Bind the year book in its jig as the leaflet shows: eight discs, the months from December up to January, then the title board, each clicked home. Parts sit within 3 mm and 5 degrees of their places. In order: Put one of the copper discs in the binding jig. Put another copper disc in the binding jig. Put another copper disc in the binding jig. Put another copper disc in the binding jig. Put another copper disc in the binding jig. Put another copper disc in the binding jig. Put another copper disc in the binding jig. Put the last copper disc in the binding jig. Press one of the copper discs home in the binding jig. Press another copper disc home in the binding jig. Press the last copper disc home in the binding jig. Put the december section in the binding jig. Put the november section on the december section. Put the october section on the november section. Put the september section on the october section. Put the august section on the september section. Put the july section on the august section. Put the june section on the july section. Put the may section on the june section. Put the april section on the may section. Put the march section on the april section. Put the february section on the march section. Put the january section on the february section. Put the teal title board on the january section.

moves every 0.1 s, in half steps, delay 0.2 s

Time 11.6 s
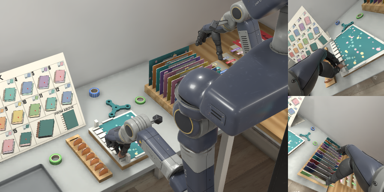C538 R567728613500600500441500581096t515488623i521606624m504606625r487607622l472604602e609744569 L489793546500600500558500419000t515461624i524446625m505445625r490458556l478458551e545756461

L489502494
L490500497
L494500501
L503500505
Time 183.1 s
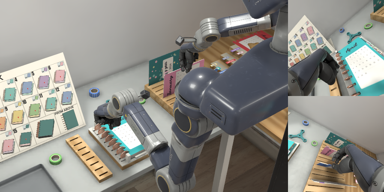C538 R553757626498600495454503589004t515538625i524557625m506557625r490541566l478539559e645681603 L479783566500600500558500419000t521456580i517452624m506456575r490460566l478462560e531755480

R526536516
R511526506
hold
hold
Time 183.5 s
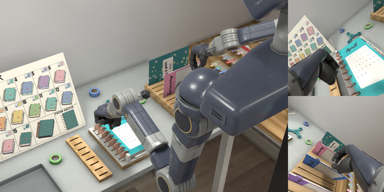C538 R562764633494599508442490581004t515538625i524557625m506557625r490541566l478539559e653685600 L479783566500600500558500419000t521456580i517452624m506456575r490460566l478462560e530755481

hold
R501498498
hold
R502506494
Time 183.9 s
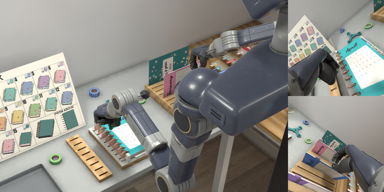C538 R562764633494599508442490581004t515538625i524557625m506557625r490541566l478539559e653685600 L479783566500600500558500419000t521456580i517452624m506456575r490460566l478462560e530755481

R507518488
R507522488
R504522493
R501518496501500498500
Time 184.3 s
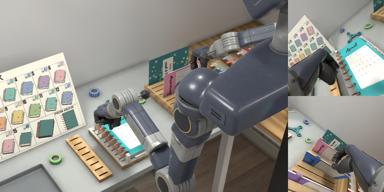C538 R563767632494599508442490581004t515538625i524557625m506557625r490541566l478539559e654689599 L479783566500600500558500419000t521456580i517452624m506456575r490460566l478462560e530755481

R500516497
R500512497
R500510497e494508501
R500506497e496500502
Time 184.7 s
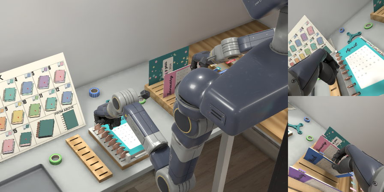C538 R563771632494599508442490581004t515538625i524557625m506557625r490541566l478539559e654692599 L479783566500600500558500419000t521456580i517452624m506456575r490460566l478462560e530755481

R500502497
hold
hold
Rt500505500i500496500m500496500
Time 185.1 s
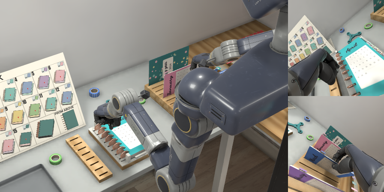C538 R563772632494599508442490581004t515538625i524557625m506557625r490541566l478539559e653692599 L479783566500600500558500419000t521456580i517452624m506456575r490460566l478462560e531755480

Ri500495500m500495500
R501496498i499495500m500495500
R498486499498500499500t501506498i499498499m500499499
R497474500494500495500t502514495i498496498m500496497r500500498l501500498
R496458502489500491500t503521491i498492496m499493495r500500497
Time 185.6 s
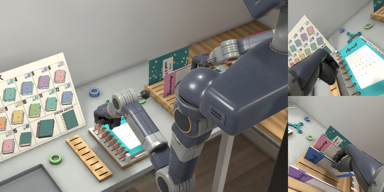C538 R563771632495600508442490581000t514540625i524553626m506554626r490541566l478539559e653691599 L479783566500600500558500419000t521456580i517452624m506456575r490460566l478462560e531755480

R499442502488500493500t503521491i498491496m499491495l501501497e478424511 Le500500503
R495418496491500495500t502520492i498490496m499490495r500500497e485418503 L500498497
R494396492r500500497l500500498e498420493
R492388488l500500498e509444489
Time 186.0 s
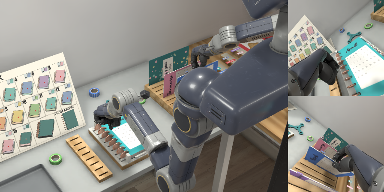C538 R562759632500600500442500581000t515542624i524554625m506554625r490541563l479540556e650675601 L479783566500600500558500419000t521456580i517452624m506456575r490460566l478462560e531755481

R492392488r499500497l500500498e516480490
R484402485497506497500e500498500
R472422477491514495500r500501497l500501498e473506511
R456454469481526492500e435504522
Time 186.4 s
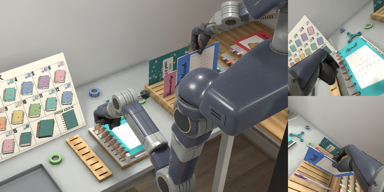C538 R560735630500600499443501582000t515542624i524554625m507554625r490540559l479540554e652668599 L479783566500600500558500419000t521456580i517452624m506456575r490460566l478462560e531755481

R443484459472536490500e407496525
R437500454469540488500r500501498l500501498e395494521
R441508452470542486500e393502514
R444514452470542489500e404512507
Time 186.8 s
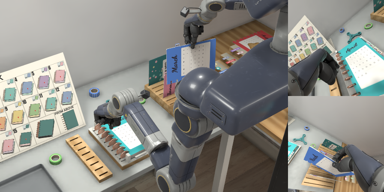C538 R548729621505598479466521592000t515542624i524554625m507554625r490541557l478541552e634667604 L479783566500600500558500419000t521456580i517452624m506456575r490460566l478462560e531755481

R445522453468542495500r499501499e415524503
R447534454467540499500e428536500
R449542456467540502500e444544499
R450548457468542505500e448550497
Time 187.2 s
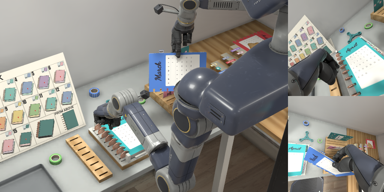C538 R535734610499589455497545589000t515542624i524554625m507554625r490543556l478542551e616672605 L479783566500600500558500419000t521456580i517452624m506456575r490460566l478462560e531755481

R450550457468542505500e460552496
R454554458468540505500e469556493
R459558462468540508500e478558492 Le497498500
R467562465471542513500e499564494
